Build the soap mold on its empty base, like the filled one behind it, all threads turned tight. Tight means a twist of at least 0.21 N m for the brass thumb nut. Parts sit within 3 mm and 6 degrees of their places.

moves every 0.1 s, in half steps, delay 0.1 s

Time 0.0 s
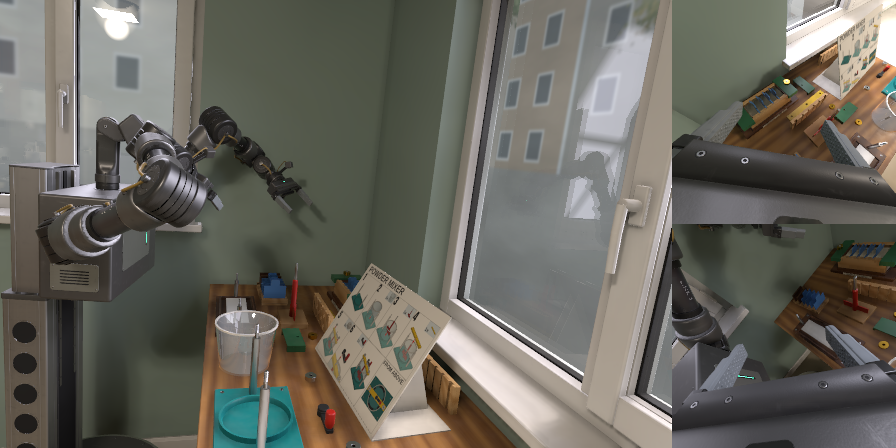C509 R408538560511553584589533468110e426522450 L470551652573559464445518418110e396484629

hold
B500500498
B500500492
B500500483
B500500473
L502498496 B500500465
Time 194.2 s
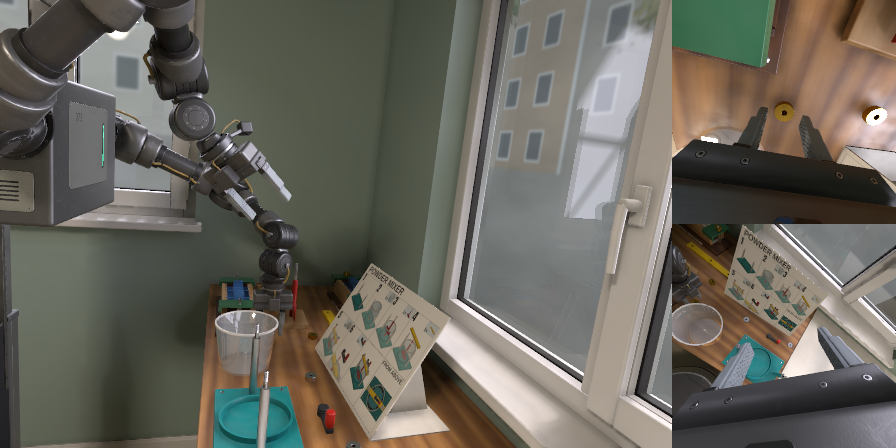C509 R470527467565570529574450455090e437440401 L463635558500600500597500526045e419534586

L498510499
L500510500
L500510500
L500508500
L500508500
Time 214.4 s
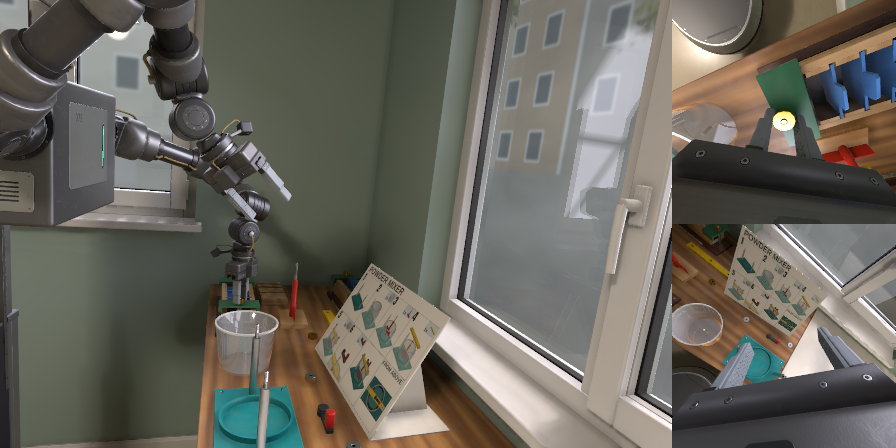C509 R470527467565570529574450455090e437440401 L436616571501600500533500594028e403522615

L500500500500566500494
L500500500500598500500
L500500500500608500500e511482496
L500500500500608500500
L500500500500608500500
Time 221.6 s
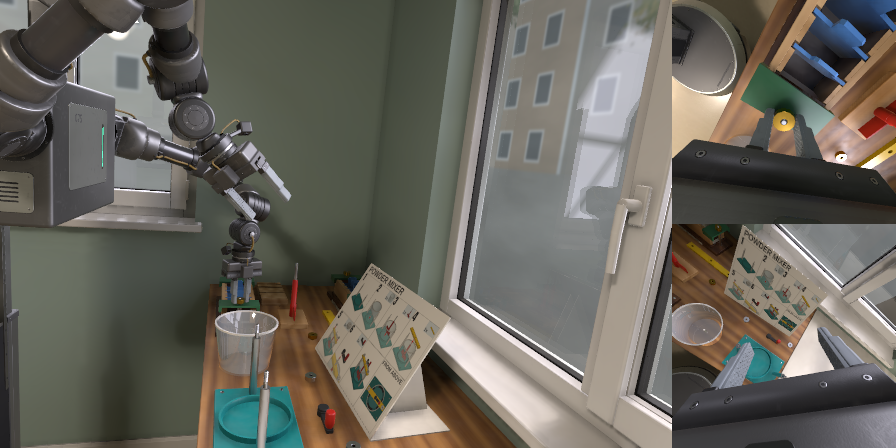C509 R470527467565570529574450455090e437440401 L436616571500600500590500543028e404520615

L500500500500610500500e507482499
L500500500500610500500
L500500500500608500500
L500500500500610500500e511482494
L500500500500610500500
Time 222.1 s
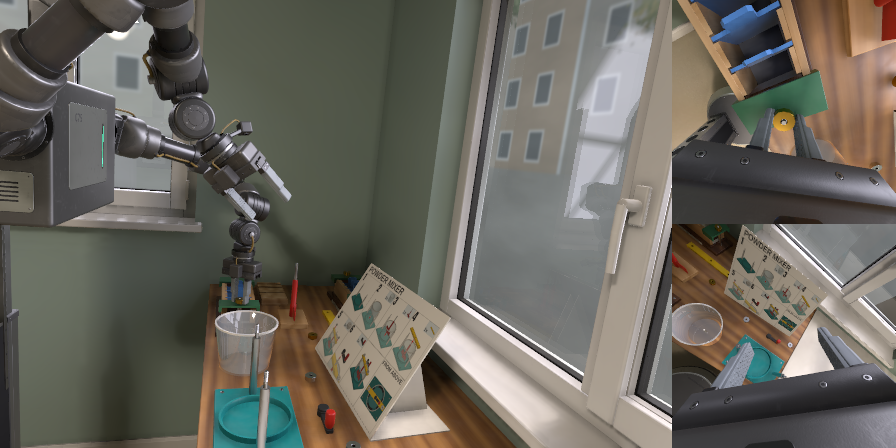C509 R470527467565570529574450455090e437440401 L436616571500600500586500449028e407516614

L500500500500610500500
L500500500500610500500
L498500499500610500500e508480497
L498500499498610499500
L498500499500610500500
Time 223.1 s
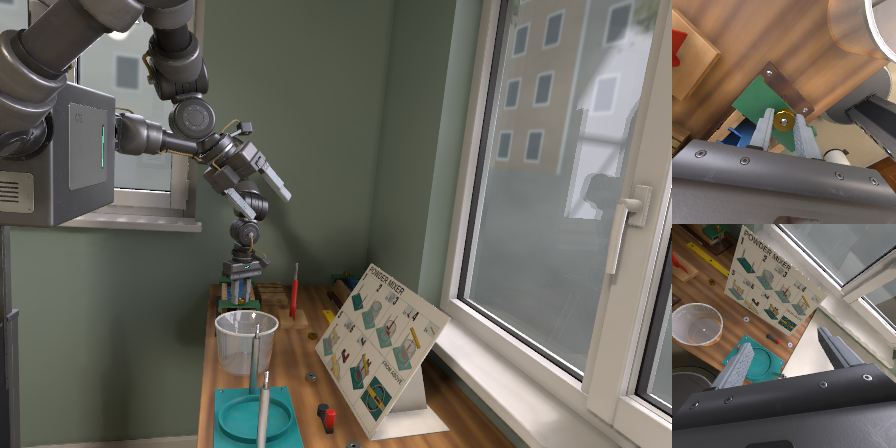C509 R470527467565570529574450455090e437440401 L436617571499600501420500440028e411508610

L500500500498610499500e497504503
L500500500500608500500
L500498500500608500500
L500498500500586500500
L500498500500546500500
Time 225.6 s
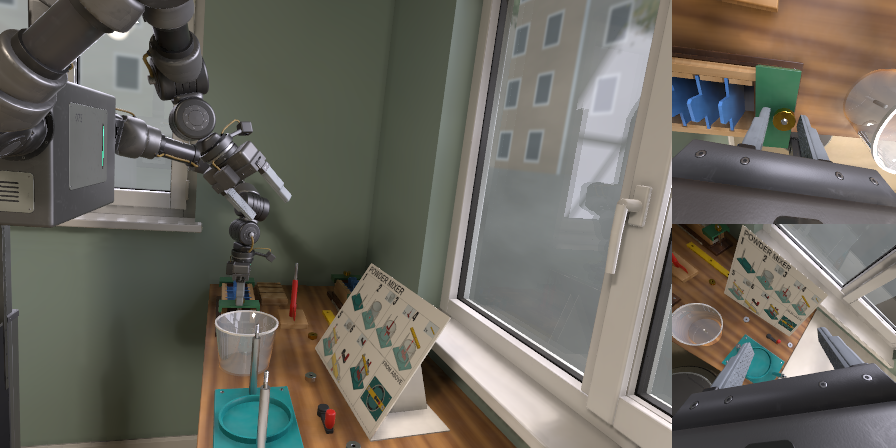C509 R470527467565570529574450455090e437440401 L436617571500600500534500406039e406517614

L500500500500392500500
L500500500500392500500
L500500500499390502500e496510500
L500500500499390502500
L500498500500392500500
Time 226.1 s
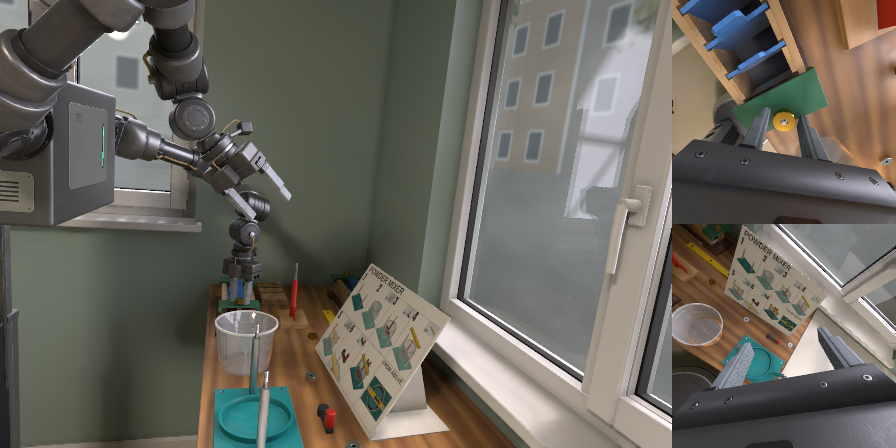C509 R470527467565570529574450455090e437440401 L436616571500600499597500476039e404521615

L498500499500390500500
L500500500500390500500
L500500500500392500500e506496496
L500500500500390500500
L501498498500390500500e500500500
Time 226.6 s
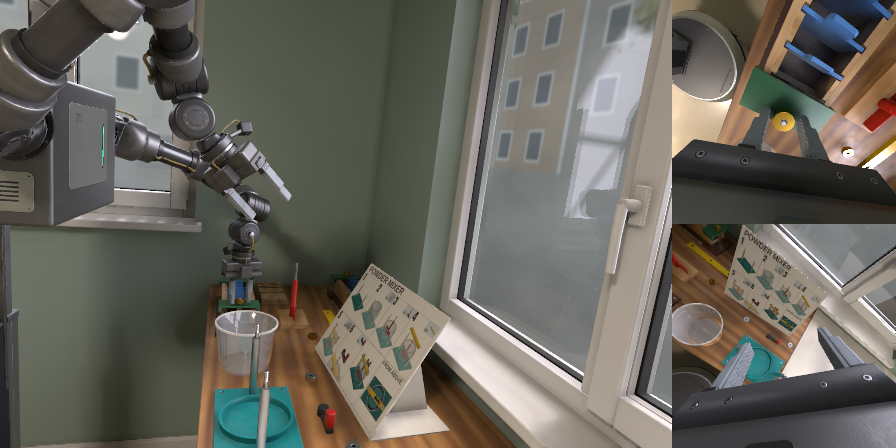C509 R470527467565570529574450455090e437440401 L436616571501600500574499567039e403523615

L500500500499398502500e501502498
L500500500499434502500
L500500500500474500500
hold
L500500500500500500485
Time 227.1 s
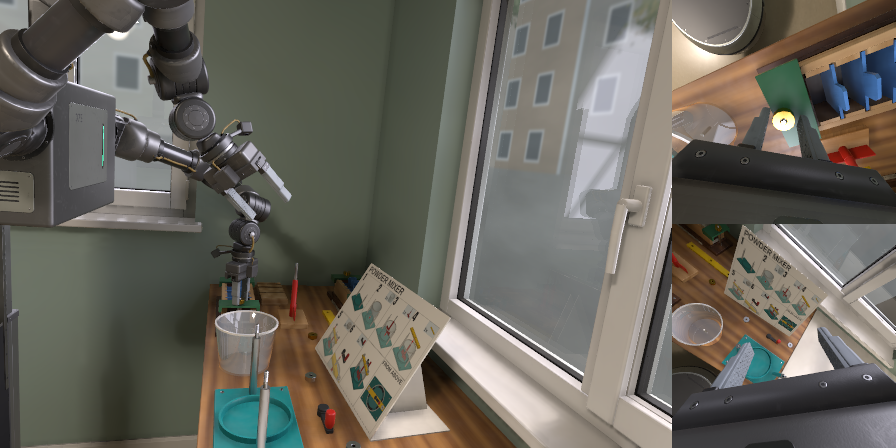C509 R470527467565570529574450455090e437440401 L436616571500600500533500594039e403524615

hold
hold
hold
hold
hold
L500500500500508500494
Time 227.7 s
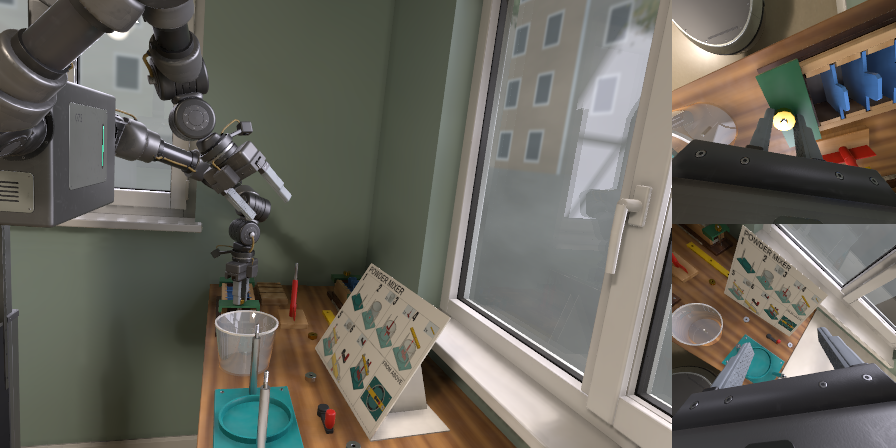C509 R470527467565570529574450455090e437440401 L436617571500600500533500594028e403524615

L500500500500544500500
L500500500500584500500e506484501
L500500500500606500500
L500500500500610500500
L500500500501608498500
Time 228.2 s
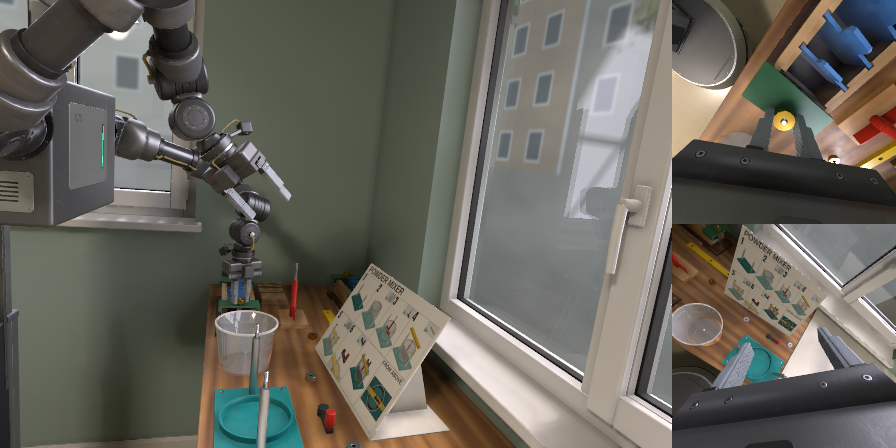C509 R470527467565570529574450455090e437440401 L436617571500600500586500551028e404521615

L500500500501608498500e507482499
L500500500500608500500
L500500500500610500500
L500500500500610500500
L500500500500610500500e511480496
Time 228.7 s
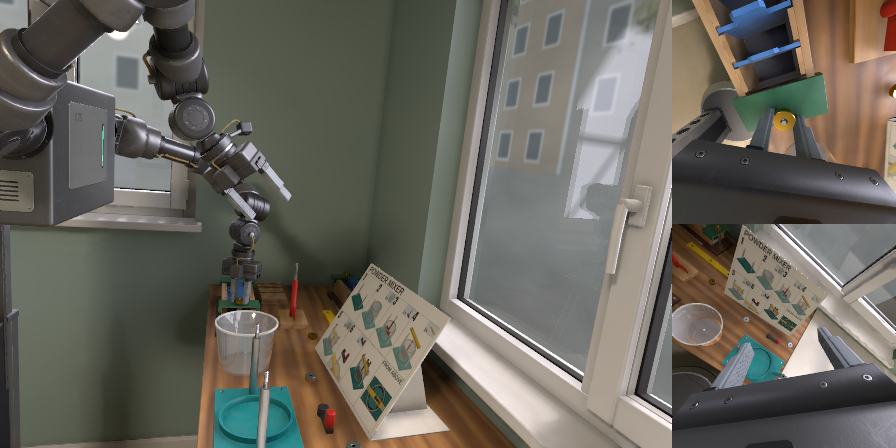C509 R470527467565570529574450455090e437440401 L436617571500600500590500457028e406517614

L500500500500610500500
L500500500501610498500
L500500500501608498500
L500500500500608500500e512480492
L500500500500608500500
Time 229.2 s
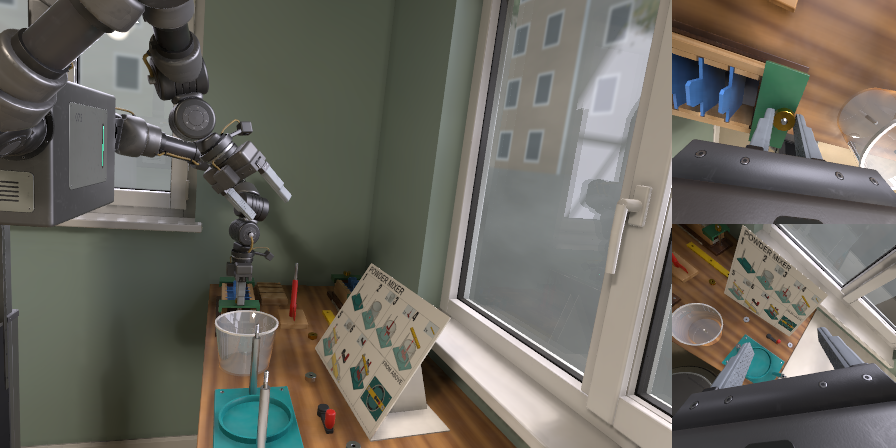C509 R470527467565570529574450455090e437440401 L436617571500600500515500401028e409512613

L500500500500610500500
L500500500500612500500
L500500500500610500500
L500500500500608500500e503492499
L500500500500610500500
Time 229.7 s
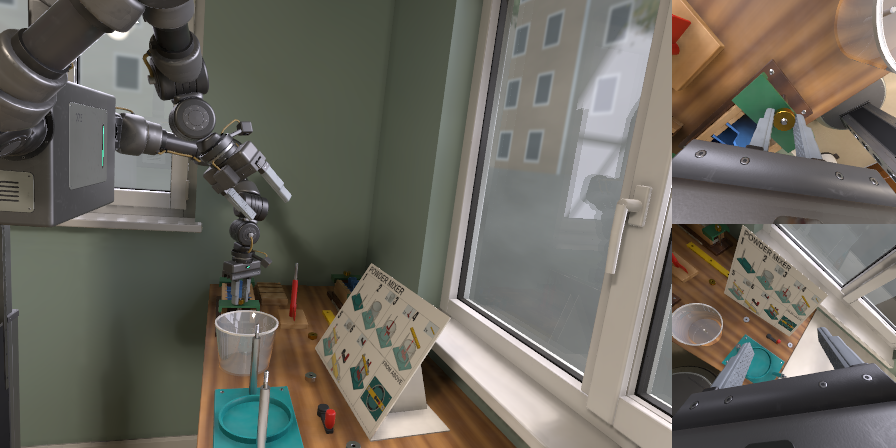C509 R470527467565570529574450455090e437440401 L436617571500600500426500433028e411509611

L500500500500610500500
L500500500500610500500e500502500
L500500500500608500500
L500500500500602500500
L500500500500566500500
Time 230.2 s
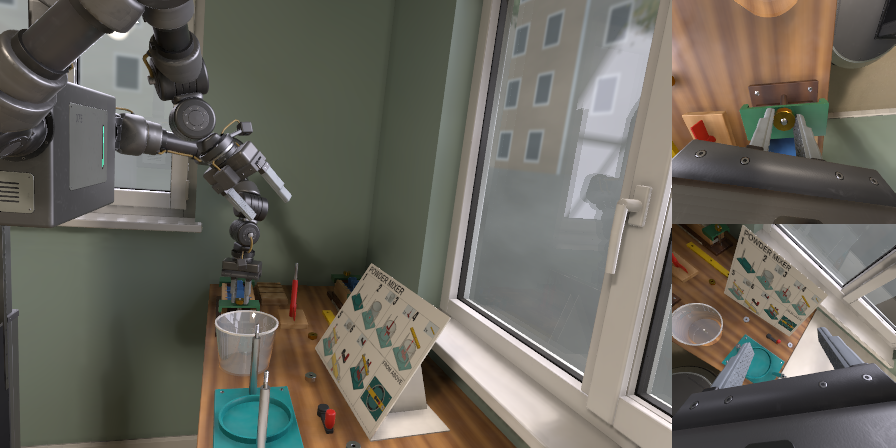C509 R470527467565570529574450455090e437440400 L436617571500600501403500523028e412507610

L500500500500526500500
hold
hold
L498500499500498500511
hold
L498500499500500500500
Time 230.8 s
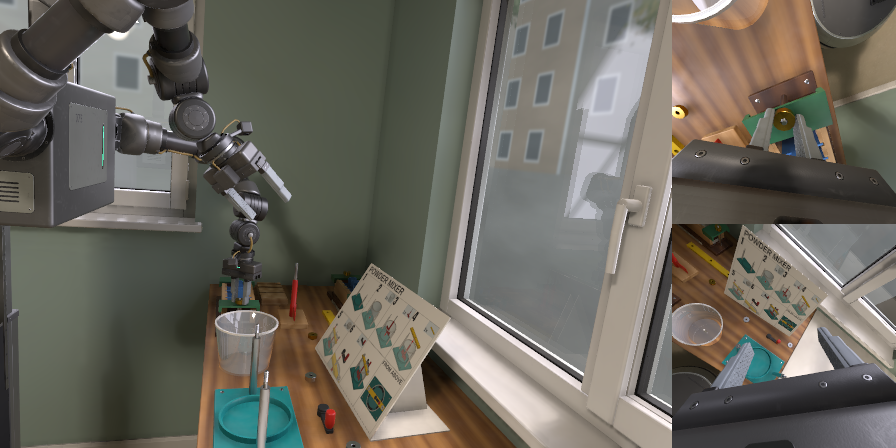C509 R470527467565570529574450455090e437440400 L436617571500600501406500533031e412507610

L500498500
L500498500500494500500
L500500500500456500500
L500500500500416500500
L500500500500394500500
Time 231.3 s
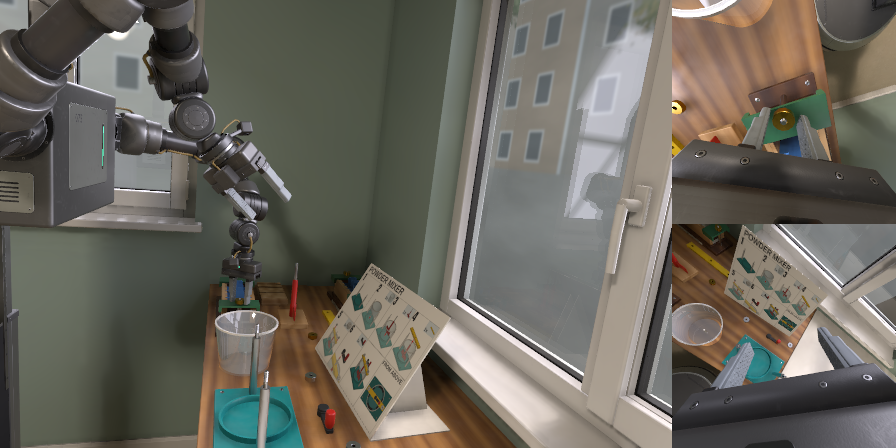C509 R470527467565570529574450455090e437440400 L436617571500600501401500514039e411509611

L500500500500392500500
L500500500500390500500
L500500500500390500500
L500500500500390500500e491514505
L500500500500392500500
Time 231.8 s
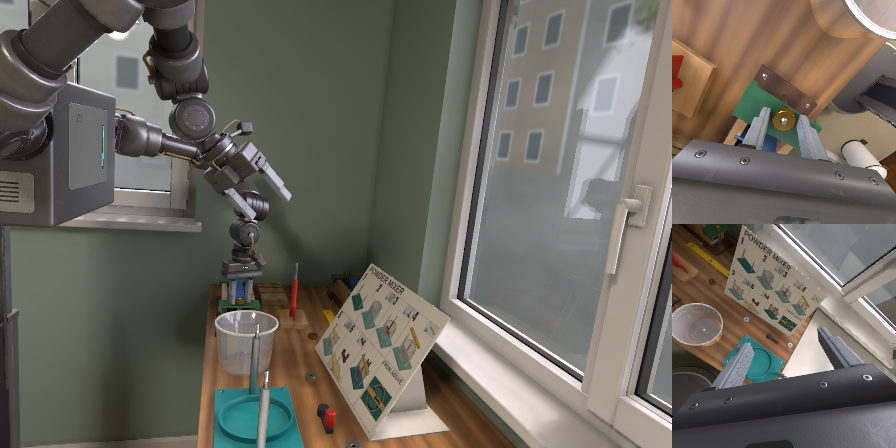C509 R470527467565570529574450455090e437440401 L436617571499600500433500426039e408514613

L500500500500392500500
L498500499500390500500
L500500500500390500500
L500500500500390500500e495512502
L500500500500392500500
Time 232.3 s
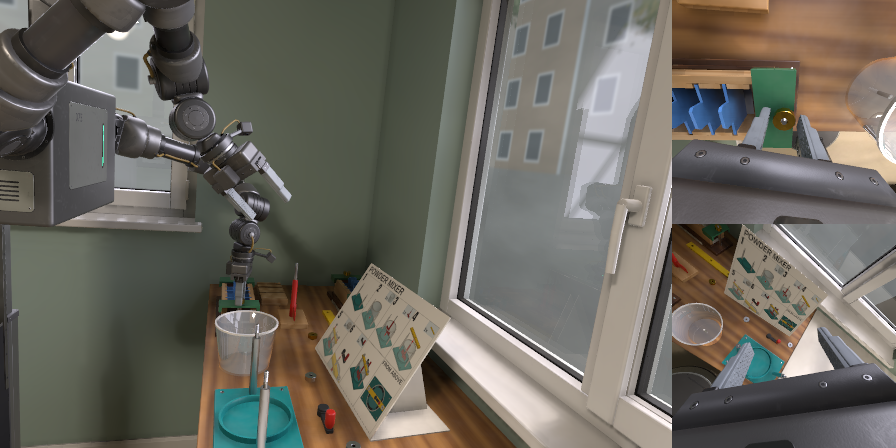C509 R470527467565570529574450455090e437440401 L436617571500600500525500403039e405518614

L500500500500392500500
L500500500500390500500
L500500500500390500500
L500500500499390502500
L500500500499390502500e496510500
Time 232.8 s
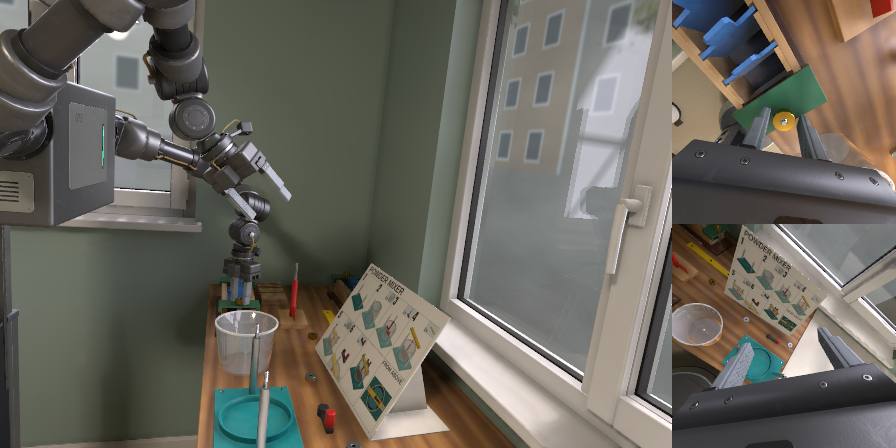C509 R470527467565570529574450455090e437440401 L436617571500600499594500467039e403522615

L500500500500392500500
L500500500500400500500
L498500499500434500500
hold
hold
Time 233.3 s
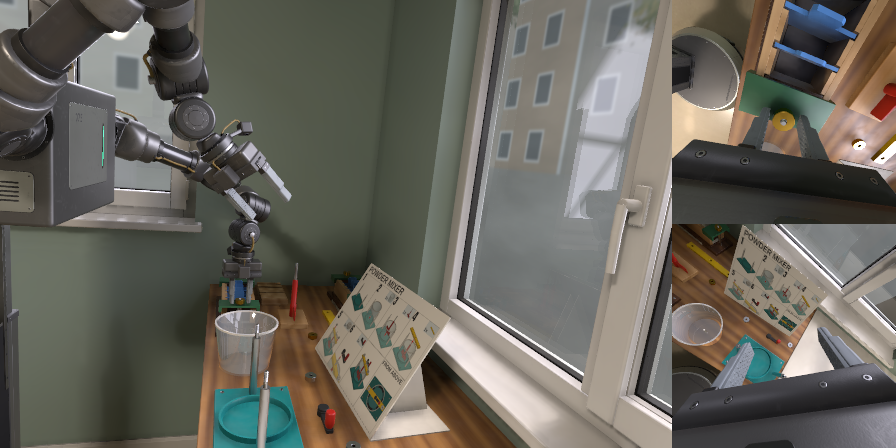C509 R470527467565570529574450455090e437440401 L436617571501600499590500543039e402525615

L500500500500500500481
hold
hold
hold
L500498500
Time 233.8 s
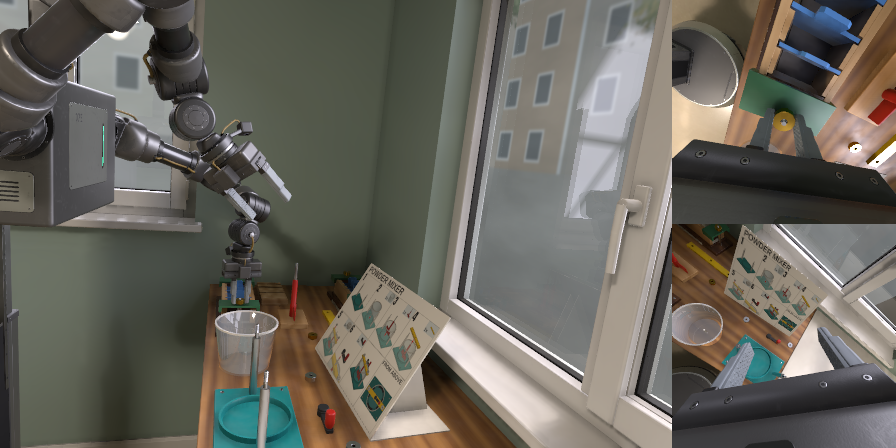C509 R470527467565570529574450455090e437440401 L436617571501600499590500543028e402525615

hold
hold
L500498500500532500490
L500498500500564500500
L500498500502580501500
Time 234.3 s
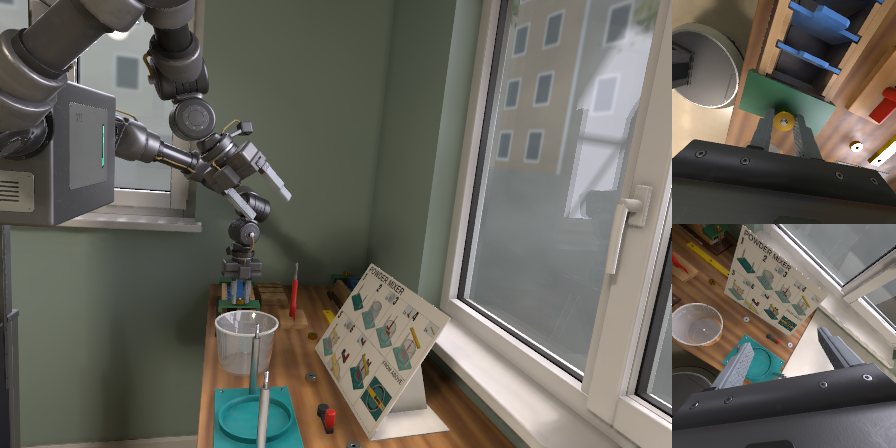C509 R470527467565570529574450455090e437440401 L436617571500600499596500529027e402524615

L500498500502580501500e510484498
L500498500500582500500
L500498500500580500500
L500498500500580500500
L500498500500580500500
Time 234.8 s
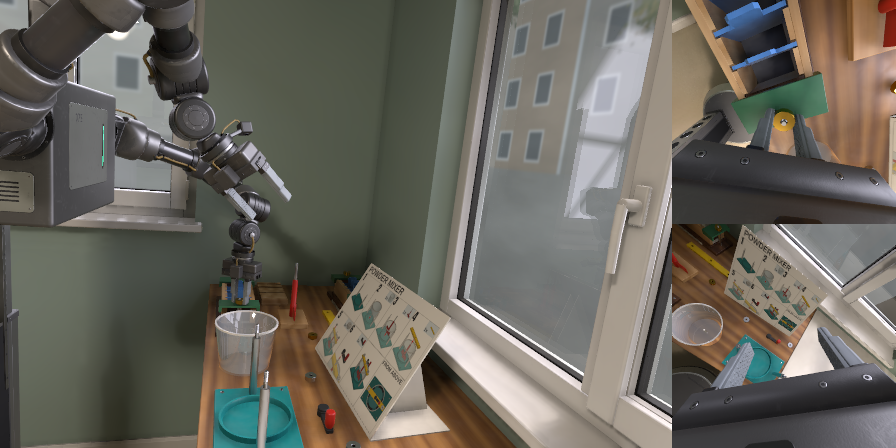C509 R470527467565570529574450455090e437440401 L436617571500600499591500459027e404521615

L498498499500582500500e511482496
L498498499500580500500
L498498499500580500500
L498498499500580500500
L498498499501580498500
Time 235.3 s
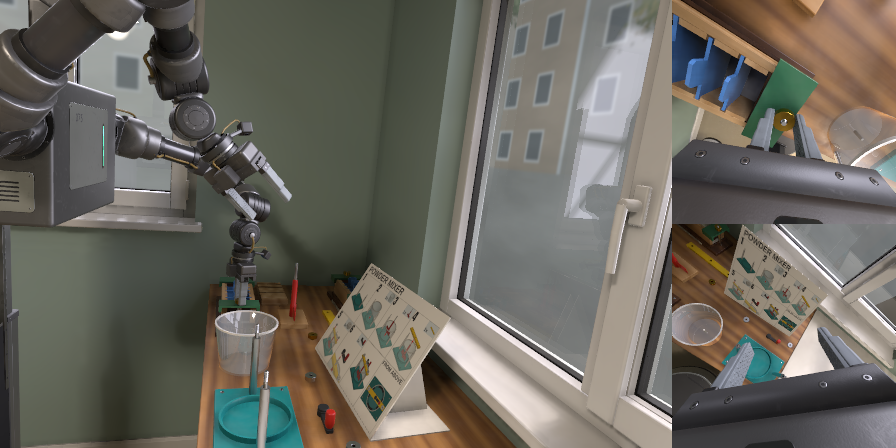C509 R470527467565570529574450455090e437440401 L436617571499600500541500409027e406518614

L498498499501580498500
L498498499500580500500
L498498499500578500500
L498498499500558500500e509486495
L498498499500536500500
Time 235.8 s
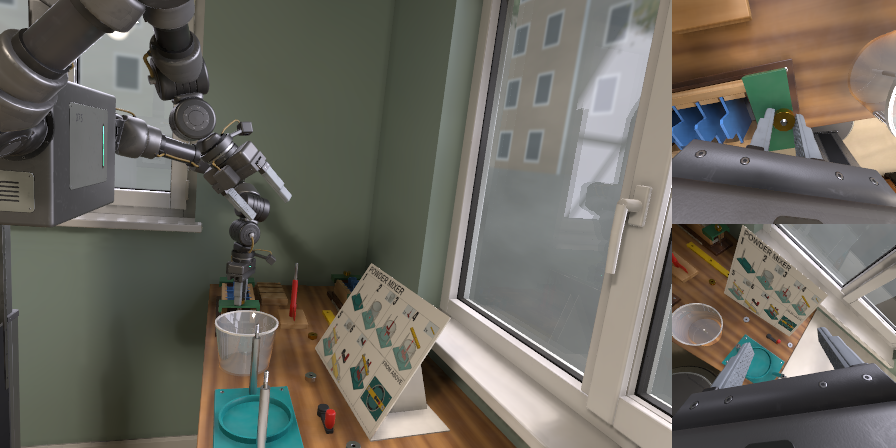C509 R470527467565570529574450455090e437440401 L436617571500600500473500404027e407515613

L498498499500526500500
L497498501500524500500
L497498501500524500500
L497498501500524500500
L497498501500518500500
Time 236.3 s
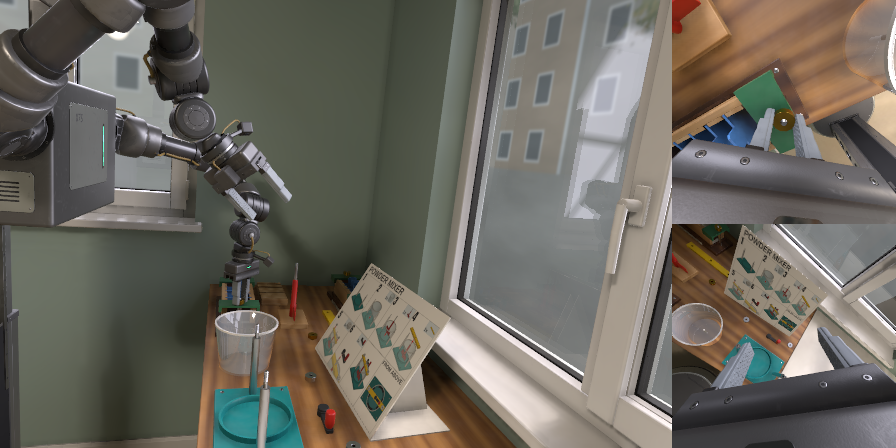C509 R470527467565570529574450455090e437440401 L436617571500600500452500412027e408514613

L500498500500514500500
L498500499500496500500
hold
hold
hold
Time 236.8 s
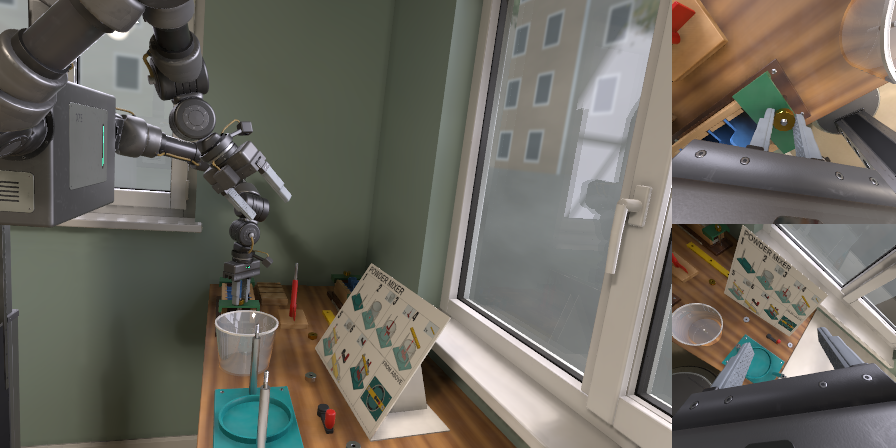C509 R470527467565570529574450455090e437440401 L436617571500600500448500414027e408514613

hold
L498500499500502500500
L500500500500508500500
hold
hold
hold
